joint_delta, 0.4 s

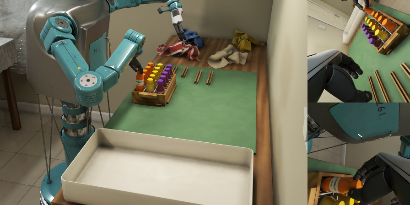R joints 65 43 -56 131 97 -70 -69, 342 -46 960, 32 38 -87, -74 68 2, 18, tips 15 30 124, 21 63 125, 4 64 125. L joints 41 83 -23 115 110 -60 -60, 460 332 1004, 37 2 -93, -20 98 -7, 42, tips 15 -18 125, 21 -76 125, 4 -75 125. Torso joints 261. Base. Camera 764 -1460 1560, -22 86 -46, 97 24 0

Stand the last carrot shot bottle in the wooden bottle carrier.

R449509474489456525457485t500512497i500492498m500495498 L500500500500500500500499t500500500i500500501 B500500500
